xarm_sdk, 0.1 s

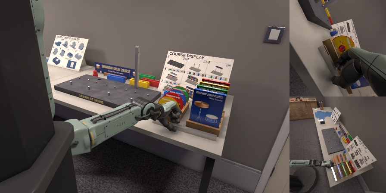R 448 -385 18, 9 -59 -80, 91 -28 31, 31, tips 19 31 148, 31 82 150, 8 82 150, -14 48 80. Base. Camera -273 -214 485, 91 -3 -41, -2 -100 4
arm.set_servo_cartesian([448.2, -384.9, 18.2, 158.8, 30.6, 61.6])
arm.set_gripper_position(230)
arm.move_thumb(19.2, 31.3, 148.1)
arm.move_index(30.6, 81.6, 149.8)
arm.move_middle(8.3, 81.5, 149.8)
arm.move_ring(-13.7, 48.5, 79.9)
base.move(0.0, 0.0, 0.0)

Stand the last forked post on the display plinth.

arm.set_servo_cartesian([445.6, -383.3, 16.6, 165.3, 21.6, 62.7])
arm.set_gripper_position(232)
arm.move_thumb(19.4, 30.2, 148.2)
arm.move_index(31.0, 81.3, 149.8)
arm.move_middle(8.3, 81.2, 149.8)
arm.move_ring(-13.7, 48.5, 80.1)
base.move(-0.3, 0.0, 0.0)
